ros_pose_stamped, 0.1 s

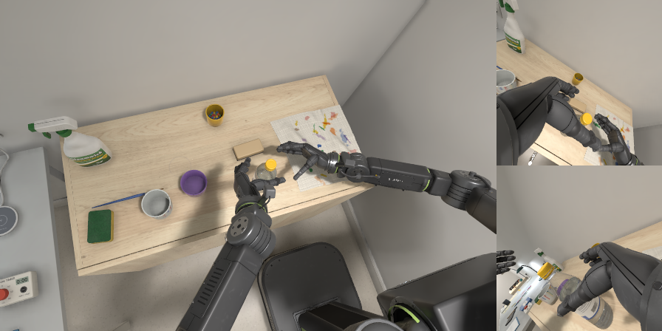R 481 133 170, -14 98 -11, 99 14 -3, 81, tips 13 -10 103, 18 89 104, 3 90 105, -11 90 102, -24 88 86. L 440 244 304, 36 -79 -49, -74 -56 37, 81, tips 13 11 103, 18 -89 104, 4 -90 105, -11 -90 103, -23 -88 85. Camera 272 404 956, 28 -19 -94, -30 -95 10
right_pose: {position: {x: 0.4809, y: 0.1326, z: 0.1704}, orientation: {x: -0.496, y: -0.554, z: -0.430, w: 0.513}}
right_gripper: {position: 0.0806}
right_thumb: {thumb_x: 0.0126, thumb_y: -0.0104, thumb_z: 0.1033}
right_index: {index_x: 0.0177, index_y: 0.0891, index_z: 0.1042}
right_middle: {middle_x: 0.0033, middle_y: 0.0897, middle_z: 0.1053}
right_ring: {ring_x: -0.0105, ring_y: 0.0900, ring_z: 0.1022}
right_little: {little_x: -0.0236, little_y: 0.0879, little_z: 0.0857}
left_pose: {position: {x: 0.4402, y: 0.2437, z: 0.3041}, orientation: {x: 0.809, y: -0.302, z: 0.355, w: 0.359}}
left_gripper: {position: 0.0806}
left_thumb: {thumb_x: 0.0130, thumb_y: 0.0106, thumb_z: 0.1032}
left_index: {index_x: 0.0177, index_y: -0.0891, index_z: 0.1042}
left_middle: {middle_x: 0.0036, middle_y: -0.0895, middle_z: 0.1051}
left_ring: {ring_x: -0.0107, ring_y: -0.0897, ring_z: 0.1025}
left_little: {little_x: -0.0233, little_y: -0.0883, little_z: 0.0855}

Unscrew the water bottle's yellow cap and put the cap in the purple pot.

right_pose: {position: {x: 0.4825, y: 0.1260, z: 0.1505}, orientation: {x: -0.507, y: -0.549, z: -0.448, w: 0.490}}
right_thumb: {thumb_x: 0.0125, thumb_y: -0.0103, thumb_z: 0.1033}
right_index: {index_x: 0.0178, index_y: 0.0890, index_z: 0.1043}
right_middle: {middle_x: 0.0033, middle_y: 0.0896, middle_z: 0.1053}
right_ring: {ring_x: -0.0106, ring_y: 0.0899, ring_z: 0.1022}
right_little: {little_x: -0.0237, little_y: 0.0878, little_z: 0.0858}
left_pose: {position: {x: 0.4386, y: 0.2417, z: 0.3103}, orientation: {x: 0.840, y: -0.212, z: 0.313, w: 0.390}}
left_thumb: {thumb_x: 0.0131, thumb_y: 0.0105, thumb_z: 0.1032}
left_index: {index_x: 0.0176, index_y: -0.0895, index_z: 0.1041}
left_middle: {middle_x: 0.0036, middle_y: -0.0895, middle_z: 0.1049}
left_little: {little_x: -0.0233, little_y: -0.0884, little_z: 0.0857}
